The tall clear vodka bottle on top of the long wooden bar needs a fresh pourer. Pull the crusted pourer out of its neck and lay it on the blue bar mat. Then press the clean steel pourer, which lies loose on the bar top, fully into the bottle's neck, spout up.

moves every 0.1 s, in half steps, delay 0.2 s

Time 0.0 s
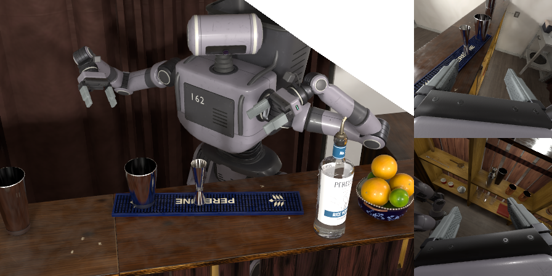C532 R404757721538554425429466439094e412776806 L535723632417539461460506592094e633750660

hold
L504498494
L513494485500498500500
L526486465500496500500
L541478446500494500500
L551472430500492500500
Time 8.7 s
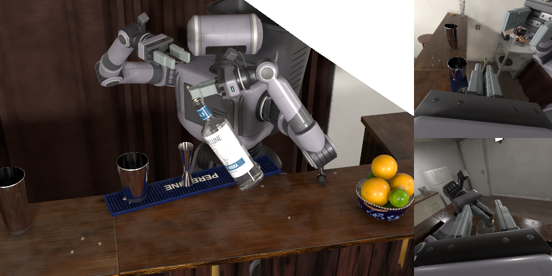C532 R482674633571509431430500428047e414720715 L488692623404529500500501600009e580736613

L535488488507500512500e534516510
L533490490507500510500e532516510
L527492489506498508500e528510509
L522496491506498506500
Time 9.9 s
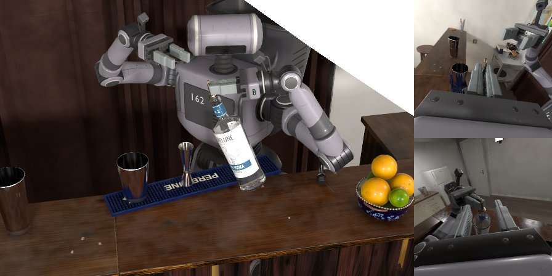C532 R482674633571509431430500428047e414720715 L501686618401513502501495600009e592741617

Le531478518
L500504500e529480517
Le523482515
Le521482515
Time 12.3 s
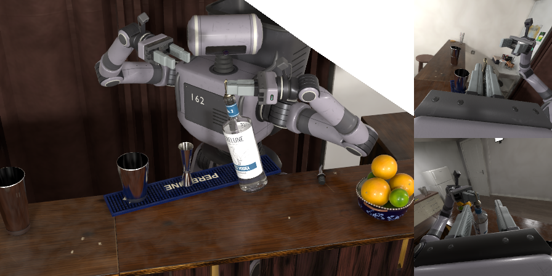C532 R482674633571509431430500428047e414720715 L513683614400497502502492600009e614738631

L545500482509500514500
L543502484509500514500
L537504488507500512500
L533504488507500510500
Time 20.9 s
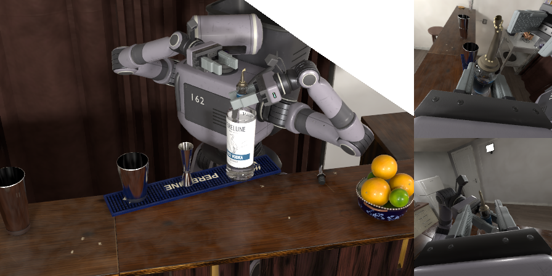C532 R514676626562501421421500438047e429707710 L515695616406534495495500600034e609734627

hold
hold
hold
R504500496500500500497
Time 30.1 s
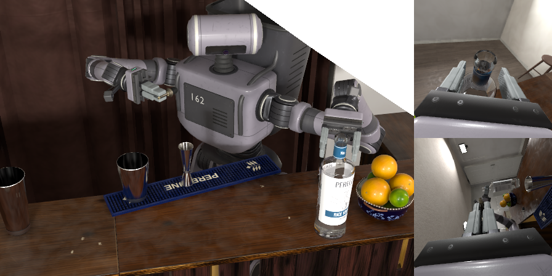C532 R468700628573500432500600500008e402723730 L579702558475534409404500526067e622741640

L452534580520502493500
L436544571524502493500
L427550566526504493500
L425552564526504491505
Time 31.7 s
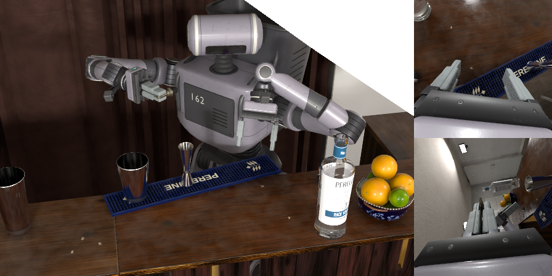C532 R468699628573500432500600500008e402723730 L531735616487586450402497520086e599721624

L447530551536464502500
L449528550534462502500
L449528550534464502503
L454524544530466501500
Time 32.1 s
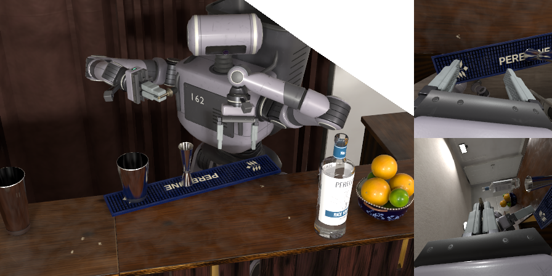C532 R468699629573500432500600500008e402723730 L519742628497596473400495494090e586709623

R500500500 L460520538526470501500
L471514529520480501500
L483510517512488501500
L492504508
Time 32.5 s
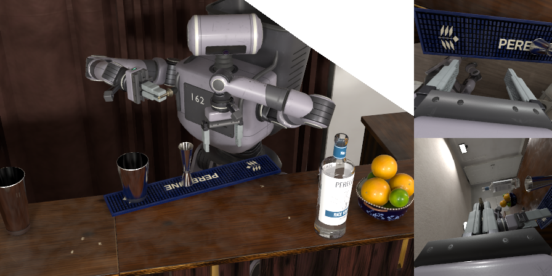C532 R468700629573500432500600500008e402723730 L509747638501600494405499468093e576707621

hold
hold
hold
hold
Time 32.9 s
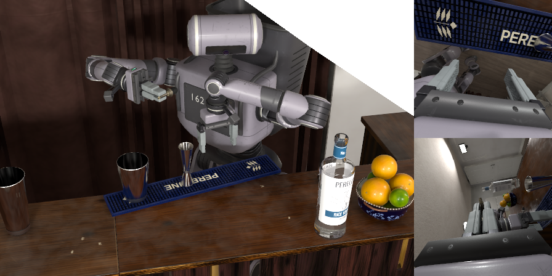C532 R468700629573500432500600500008e402723730 L506748640500600500407500463093e574708621

hold
L502500498
L502502496
hold
L500500500
hold
L500500500
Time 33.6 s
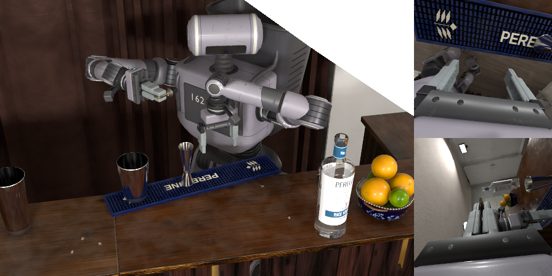C532 R468700629573500432500600500008e402723730 L506749640500600500407500463093e574708621

L500510500500498500500
L500522502
L500534504502498500500
L500542506502498500500
L500546504500498500500
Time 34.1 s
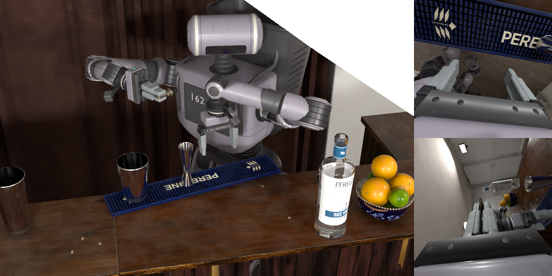C532 R468700629573500432500600500008e402723730 L506751640500600499407500462093e574709620

L500542502
L500534500
L500526500
L500514500
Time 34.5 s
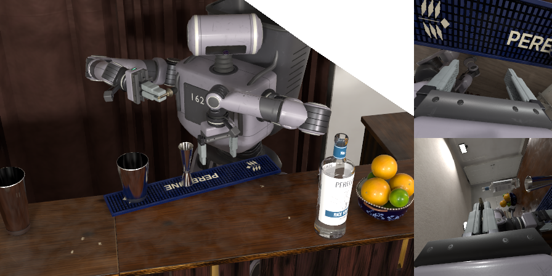C532 R468700629573500432500600500008e402723730 L506760641500600500408500461093e574712619

L500504502
hold
L500500500
hold
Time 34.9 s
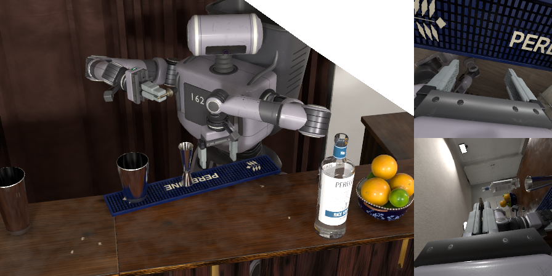C532 R468700629573500432500600500008e402723730 L506764641500600500408500461093e574713618

L502502494e506496502
L502502492
L504500490
L505500488
L505500488
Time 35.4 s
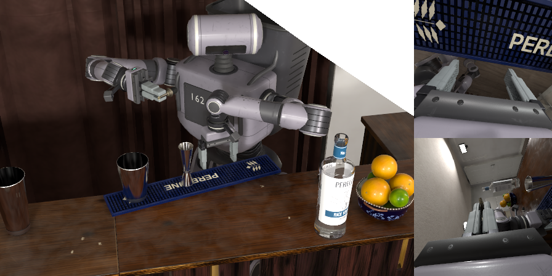C532 R468700629573500432500600500008e402723730 L506764640501600500408500461093e575713618

L506500490
L508500490500502500500
L509500488500504500500
L509502488
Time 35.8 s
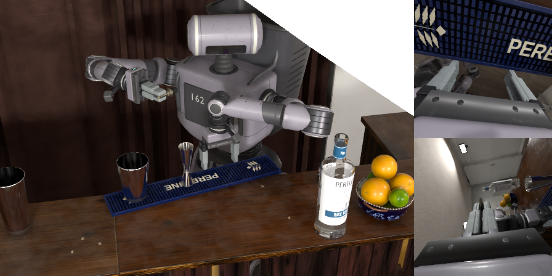C532 R468700629573500432500600500008e402723730 L507764638500600500408500462093e577714618

L509502488498504500500
L509502488
L509502488500504500500
L509502488500504500500
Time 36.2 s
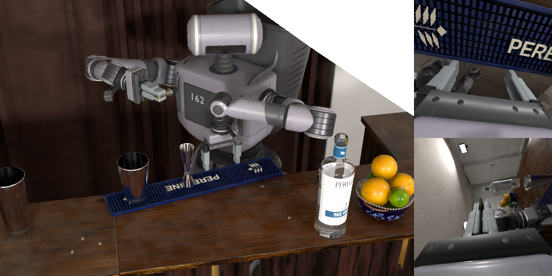C532 R467699629573500432500600500008e402723730 L509764636500600500407500464093e579715618

L509502488500504500500
L509502486
L509502486500504500500
L509500488500504500500
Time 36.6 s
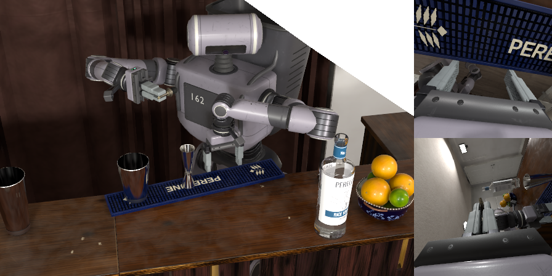C532 R468699629573500432500600500008e402723730 L510764634500600500406500466093e580716618

L509500488498504500500
L509502488498504500500
L507502488
L507502488500504500500
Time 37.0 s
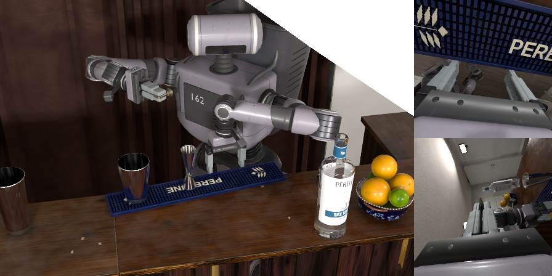C532 R468700629573500432500600500008e402723730 L512764632500600500405500469093e582717618

L507502486500504500500
L509502486500504500500
L509502486498504500500
L507502486498504500500
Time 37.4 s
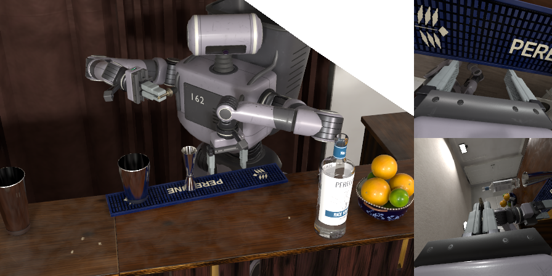C532 R468699629573500432500600500008e402723730 L513764630500600500404500471093e584718618

L507502486500504500500
L507502486500504500500
L507502486498504500500
L507502488498504500500
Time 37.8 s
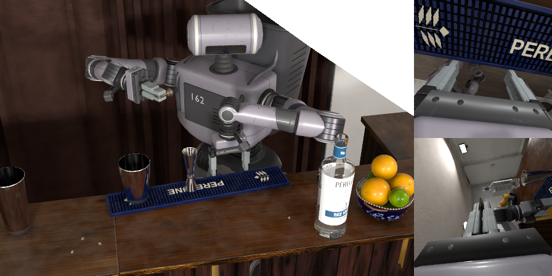C532 R468699629573500432500600500008e402723730 L515764628500600500404501474093e585719618

L507502488500504502500
L507500486500504502500
L507502486500504500500
L507502486500504500500
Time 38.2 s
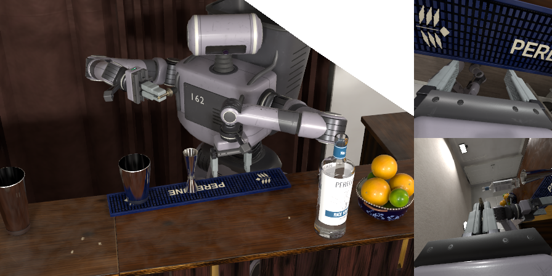C532 R468699629573500432500600500008e402723730 L516764626500600500403500476093e587720619

L507502486498504500500
L507502486498506500500
L505502486
L500500500500500500500
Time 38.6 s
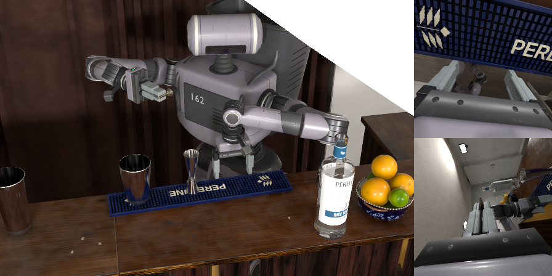C532 R468699629573500432500600500008e402723730 L517764623500600500402500479093e588721619

L498502504
hold
hold
hold
